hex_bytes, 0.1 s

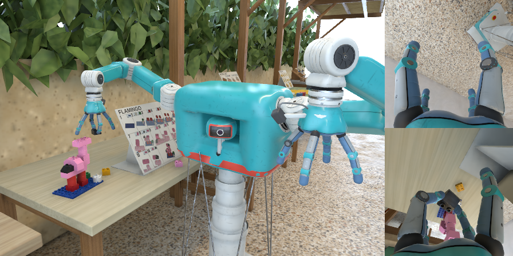R -401 304 1178, 0 100 0, 65 0 -76, 27, tips 0 -19 123, 76 0 122, 0 21 123, -79 0 120. L 248 209 534, 0 100 0, -78 0 63, 126, tips 0 73 123, 73 0 123, 0 -73 123, -73 0 123. Base. Camera 482, 0 24 97, 100 -1 0

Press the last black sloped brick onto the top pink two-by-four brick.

7358C07998097FF70DE76800800800800800800800800800800800800800800800800800800000800800800800800800800800800800800800800800800
